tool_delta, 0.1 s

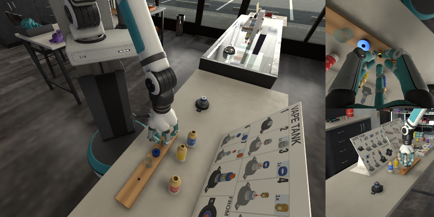R 7 490 356, 3 100 -4, 78 0 62, 24, tips 0 -20 147, 19 -6 147, 12 16 146, -12 16 146, -19 -6 146. Camera 1434, 1 69 73, 100 -1 0

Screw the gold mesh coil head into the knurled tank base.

R500501519500506501501t500499499i500500499m500500500r500500500l500500500
